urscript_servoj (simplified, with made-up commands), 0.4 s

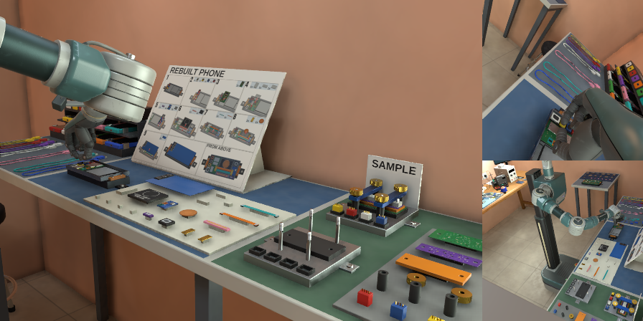R joints 68 13 -85 80 87 -50 -33, 509 175 41, 4 5 -100, -3 100 5, 0, tips 18 36 106, 18 58 108, 6 43 74, -10 40 66, -21 39 59. Torso joints 685. Base. Camera -48 -876 332, 72 65 -25, 68 -74 1
servoj([1.1846, 0.2290, -1.4783, 1.3963, 1.5160, -0.8730, -0.5807])
rq_move(255)
set_thumb([0.018, 0.036, 0.106])
set_index([0.018, 0.058, 0.108])
set_middle([0.006, 0.043, 0.074])
set_ring([-0.010, 0.040, 0.066])
set_little([-0.021, 0.039, 0.059])
set_torso([0.685])
set_base([0.000, 0.000, 0.0000])

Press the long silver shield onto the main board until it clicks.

servoj([1.1855, 0.1841, -1.4978, 1.3348, 1.5107, -0.9040, -0.5436])
set_thumb([0.018, 0.039, 0.106])
set_index([0.019, 0.051, 0.107])
set_middle([0.006, 0.044, 0.074])
set_ring([-0.010, 0.041, 0.065])
set_little([-0.021, 0.040, 0.059])
set_base([0.000, 0.000, 0.0001])
